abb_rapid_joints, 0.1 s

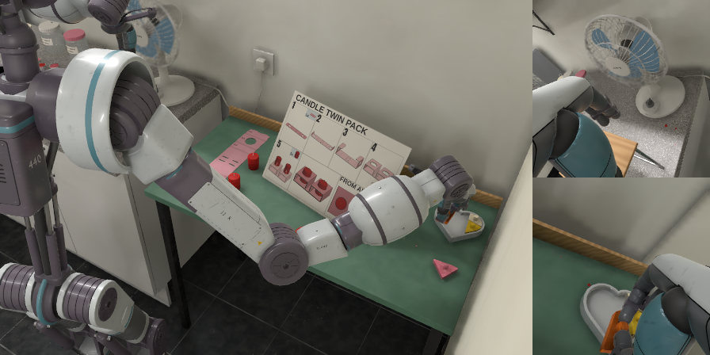R joints 14 36 60 78 31 -75 -20, 366 -944 879, -1 0 -100, 79 -62 -1, 2, tips 24 40 133, 27 69 135, 9 56 79. L joints 109 29 -87 133 68 -115 125, 502 11 1187, 0 0 -100, -88 -48 0, 119, tips 21 14 152, 30 -130 154, 6 -130 154. Torso joints 540. Base. Camera -720 -657 1911, 73 16 -66, 21 -98 -1
T_ROB_R: MoveAbsJ [13.8,36.3,59.5,78.0,30.5,-75.1,-19.7], vmax, fine, tool0;
T_ROB_R: g_MoveTo 2.4;
T_ROB_R: Set_thumb [23.6,39.7,133.2];
T_ROB_R: Set_index [27.3,69.3,134.9];
T_ROB_R: Set_middle [8.8,55.6,78.9];
T_ROB_L: MoveAbsJ [108.7,28.8,-86.7,132.5,68.1,-115.0,125.4], vmax, fine, tool0;
T_ROB_L: g_MoveTo 119.0;
T_ROB_L: Set_thumb [21.4,13.5,151.9];
T_ROB_L: Set_index [29.9,-129.6,153.6];
T_ROB_L: Set_middle [5.8,-130.2,154.5];
Set_torso [539.7];
Set_base [0.0,0.0,0.0];

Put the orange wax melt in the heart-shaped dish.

T_ROB_R: MoveAbsJ [18.6,42.4,55.9,64.6,36.6,-71.4,-31.2], vmax, fine, tool0;
T_ROB_R: g_MoveTo 0.0;
T_ROB_R: Set_thumb [25.2,44.4,131.9];
T_ROB_R: Set_index [28.0,64.7,132.7];
T_ROB_R: Set_middle [8.8,55.3,78.9];
T_ROB_L: MoveAbsJ [108.5,28.8,-86.8,132.5,68.1,-114.9,125.4], vmax, fine, tool0;
T_ROB_L: Set_middle [5.8,-130.1,154.5];
Set_torso [540.6];
